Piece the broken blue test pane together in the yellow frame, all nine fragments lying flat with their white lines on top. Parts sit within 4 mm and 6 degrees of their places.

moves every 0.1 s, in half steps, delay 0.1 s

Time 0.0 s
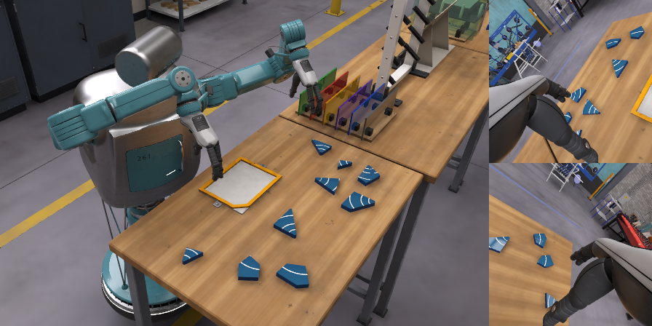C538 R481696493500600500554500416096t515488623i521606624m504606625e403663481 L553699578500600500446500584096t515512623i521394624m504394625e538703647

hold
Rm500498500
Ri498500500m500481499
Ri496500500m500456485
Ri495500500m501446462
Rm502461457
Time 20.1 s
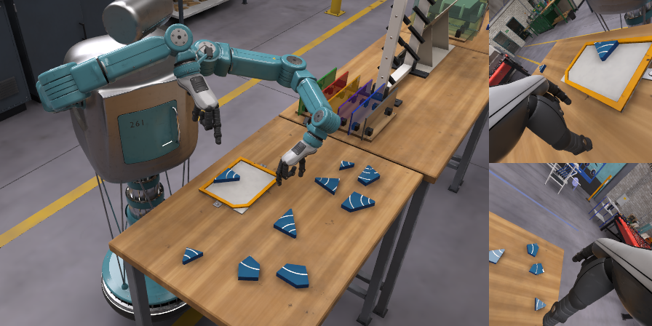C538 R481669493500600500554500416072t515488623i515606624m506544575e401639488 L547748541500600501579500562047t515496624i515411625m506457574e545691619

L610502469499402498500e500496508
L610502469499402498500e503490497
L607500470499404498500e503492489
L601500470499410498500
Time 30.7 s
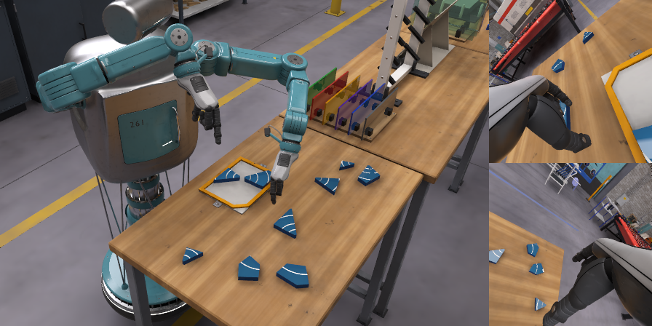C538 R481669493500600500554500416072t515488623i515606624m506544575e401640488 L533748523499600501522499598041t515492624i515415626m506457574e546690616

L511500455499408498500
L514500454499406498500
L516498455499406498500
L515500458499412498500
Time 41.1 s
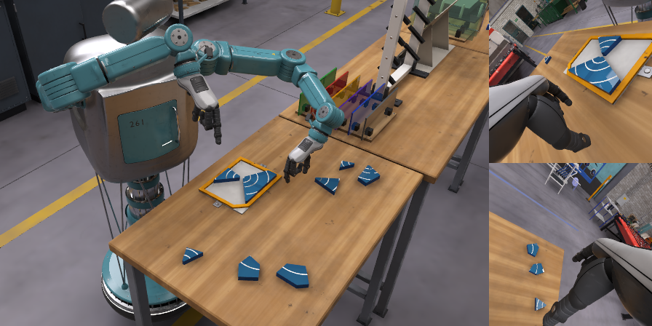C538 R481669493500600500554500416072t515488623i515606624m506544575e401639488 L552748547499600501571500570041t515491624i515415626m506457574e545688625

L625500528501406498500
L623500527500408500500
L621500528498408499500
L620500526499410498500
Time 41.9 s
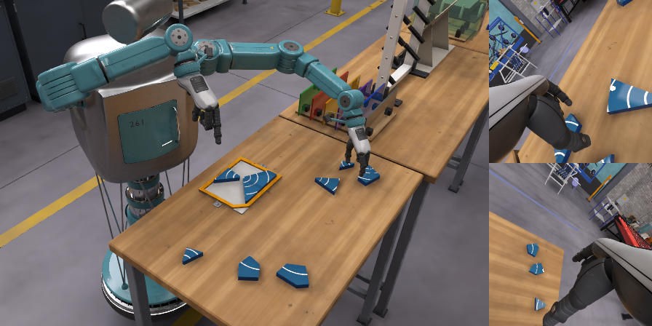C538 R481669493500600500554500416072t515488623i515606624m506544575e401639488 L602748559499600500453500588041t515491624i515415626m506457574e544685631

L553512510501460498500
L536518507501474498500
L516514501502486499500
L504506499
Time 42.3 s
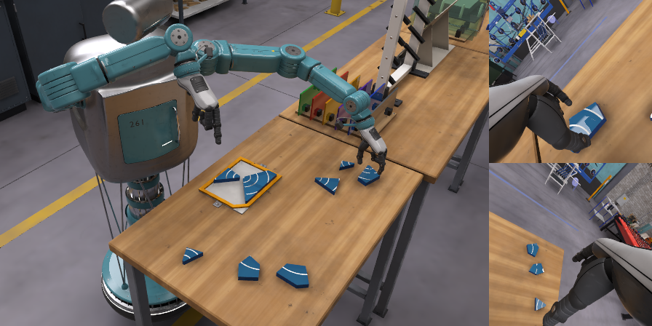C538 R481669493500600500554500416072t515488623i515606624m506544575e401639488 L614750561500600499428500570041t515491624i515415626m506457574e545686626

L501500498501500498500
hold
hold
L500510500
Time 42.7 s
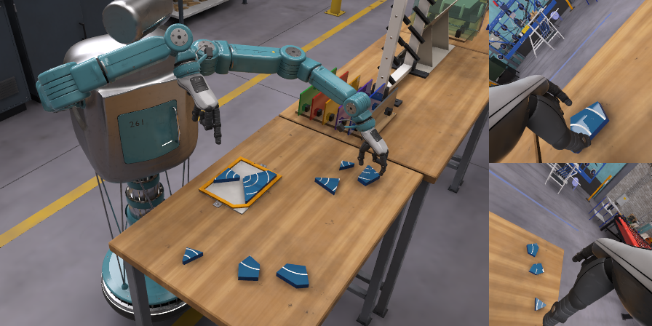C538 R481669493500600500554500416072t515488623i515606624m506544575e401639488 L615751561500600500427500568041t515491624i515415626m506457574e545687625

L500518500
L498524499
L498524499
L498522499
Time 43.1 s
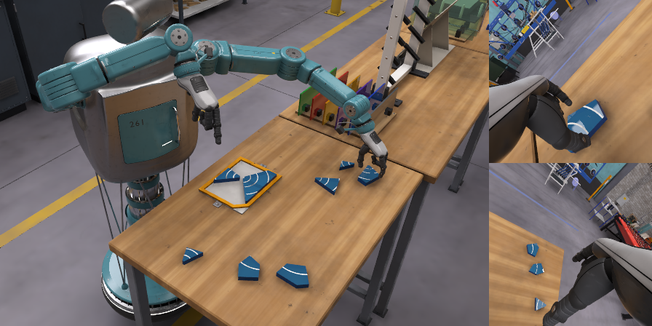C538 R481669493500600500554500416072t515488623i515606624m506544575e401639488 L614754561500600500427500568041t515491624i515415626m506457574e545688625

L500518500
hold
hold
hold
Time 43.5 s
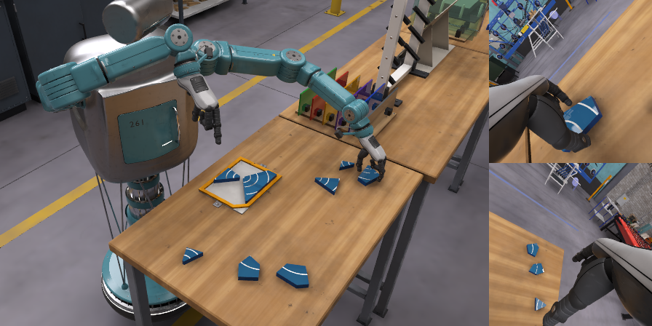C538 R481669493500600500554500416072t515488623i515606624m506544575e401639488 L614758561500600500427500568041t515491624i515415626m506457574e545689624

Lt500494500i500505500
Lt500488500i500511500
Li500511500
Lt500497500i500502500m500500499
Lt501494499i501506499m500500497
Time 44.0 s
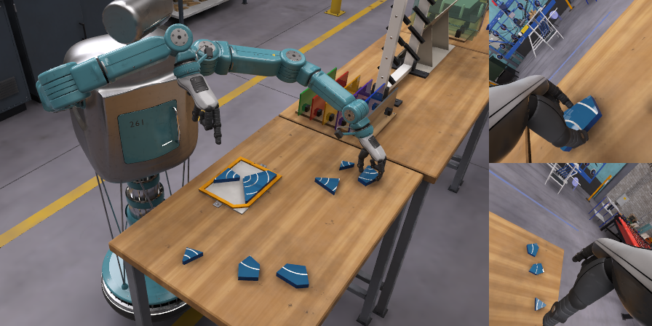C538 R481669493500600500554500416072t515488623i515606624m506544575e401639488 L614757561500600500427500568030t515484625i515422626m506457574e545689624

Lt501489498i501511498
Lm500500497
Lt501486498i501513498m500500497
Li501513498m500500497
Lm500500497
Lm500500497
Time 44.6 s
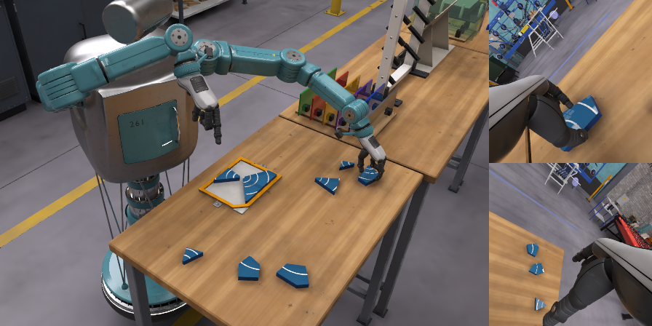C538 R481669493500600500554500416072t515488623i515606624m506544575e401639488 L614757561500600500427500568028t515483624i516423625m506456569e545689624

L501496498
L500482500m500500497
L494464498500502500500
L475454494500512500500
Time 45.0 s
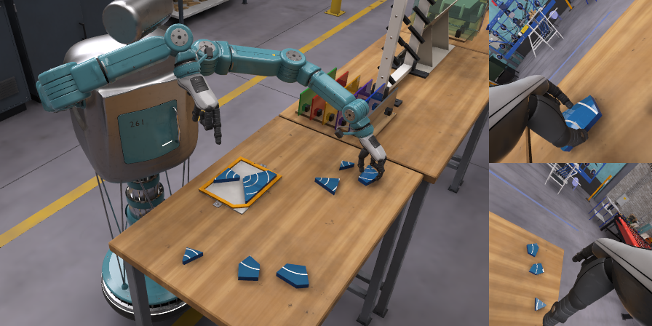C538 R481669493500600500554500416072t515488623i515606624m506544575e401639488 L614756561500600500427500568028t515483624i515423625m506456566e545689624

L450454485500524500500t500486498m500499498
L423468477500536500500
L402480470499544502500
L387492466499552502500
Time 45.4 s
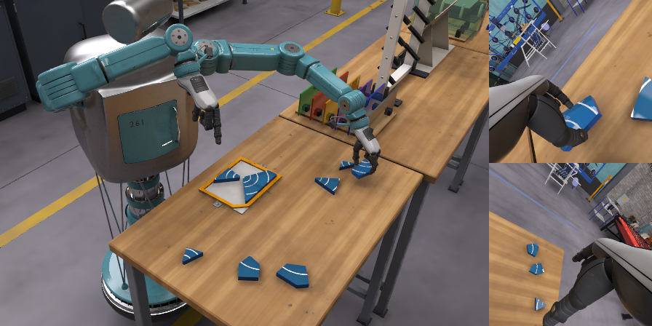C538 R481669493500600500554500416072t515488623i515606624m506544575e401639488 L605748559501600500438500579029t515483624i515423625m506456563e544685631

L376498462499558502500
L370500458499560502500
L370500458499560502500
L370500460501562502500
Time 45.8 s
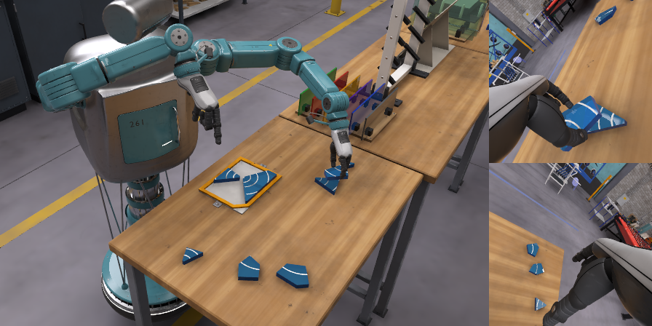C538 R481669493500600500554500416072t515488623i515606624m506544575e401639488 L581747551501600500473500596029t515483624i515423625m506455563e542684636

L369500464502564501500e504502487
L367500470499568502500e506502481
L367500476499574502500e508504473
L368500487499584502500
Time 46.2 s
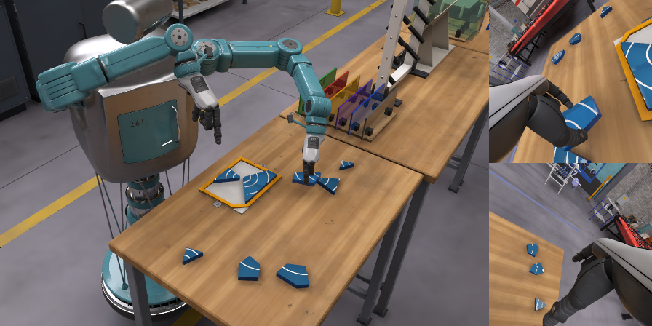C538 R481669493500600500554500416072t515488623i515606624m506544575e401639488 L554747543501600500518500598029t515483624i515423625m506455563e543684634

L369500498501592502500
L378500515501596502500
L394500533500598500500
L413500553499600502500
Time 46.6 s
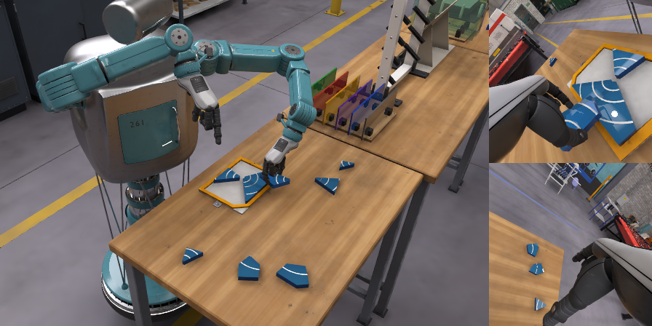C538 R481669493500600500554500416072t515488623i515606624m506544575e401639488 L528747543501600500572499569029t515483624i515423625m506455563e545687627

L428500566501600502500
L441500570501592502500e503502478
L450500566502584501500
L459502559502574501500
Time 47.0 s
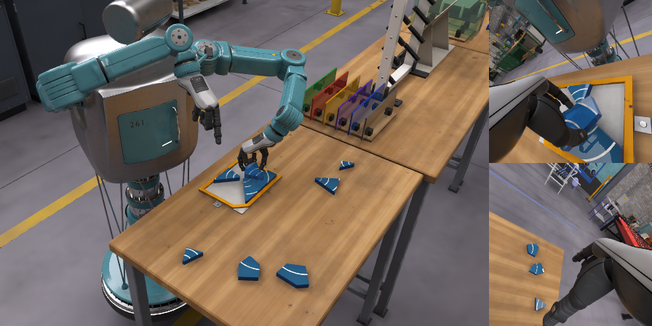C538 R481669493500600500554500416072t515488623i515606624m506544575e401639488 L512747555500600499600500507029t515483624i515423625m506455563e545688623

L466508548502562501500
L476516537502546501500
L484522526502530501500
L492516514502516501500
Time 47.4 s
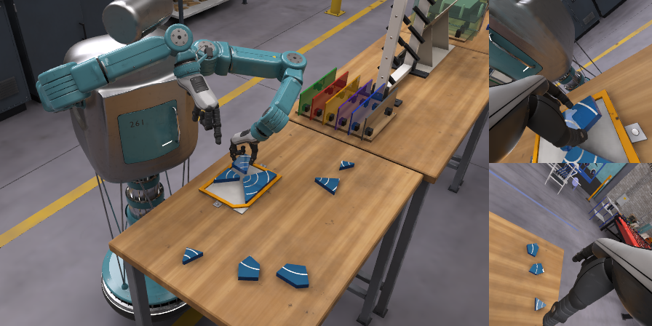C538 R481669493500600500554500416072t515488623i515606624m506544575e401639488 L505749565500600499593499463029t515483624i515423625m506455563e546690619

hold
hold
L498498499
Lt502486498
L500500500
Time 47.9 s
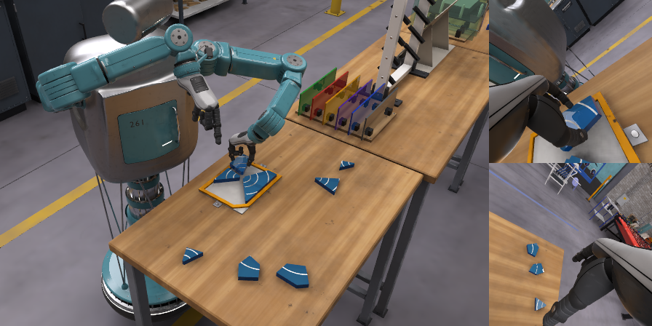C538 R481669493500600500554500416072t515488623i515606624m506544575e401639488 L504751567500600500590500457029t515483624i515423625m506455563e545691619

L499502502500498500500
L499506502
L498508501
L500510500
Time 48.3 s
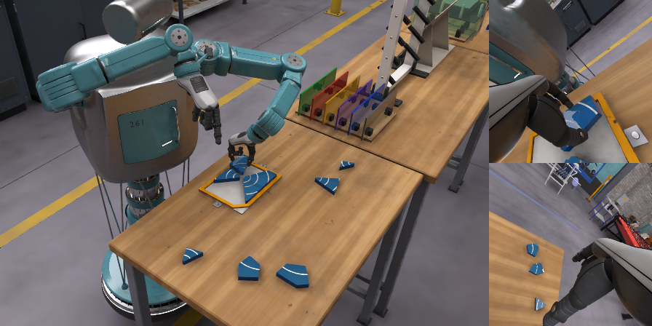C538 R481669493500600500554500416072t515488623i515606624m506544575e401639488 L504751567500600500590500457029t515483624i515423625m506455563e545691619

L500510500
L500510500
L500510500
L500510500
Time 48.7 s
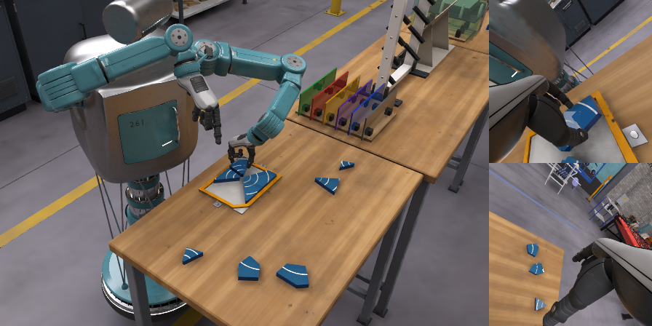C538 R481669493500600500554500416072t515488623i515606624m506544575e401639488 L503753567500600500590500457029t515483624i515423625m506455563e545692619

L498508501
L495506503
L497504503
L498502501
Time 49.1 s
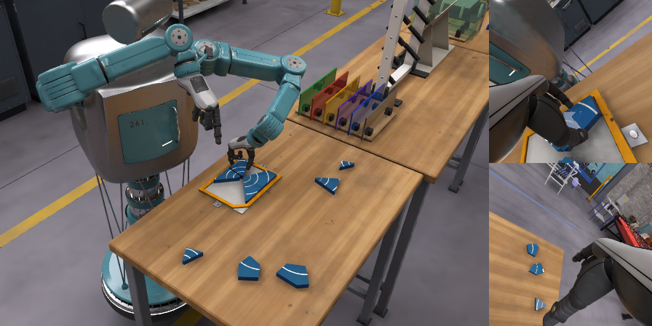C538 R481669493500600500554500416072t515488623i515606624m506544575e401639488 L503755568500600500590500457029t515483624i515423625m506455563e545693619

hold
hold
L499500502
hold
hold
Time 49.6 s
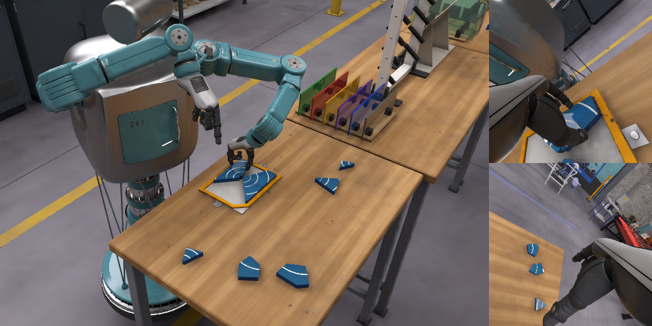C538 R481669493500600500554500416072t515488623i515606624m506544575e401639488 L503756568500600500590500457029t515483624i516423625m506455563e545693619

L500500500
Lt501493499i501507499
Lt500501500i500501500
Li500499500
Lt500501500i500498500
Lt500501500i500498500
Lt500502500i500497500
L500490500t500502500i500498500
L500474500t500503500i500499500m500500502
L506462487500490500500t501506500i500496500m500501506
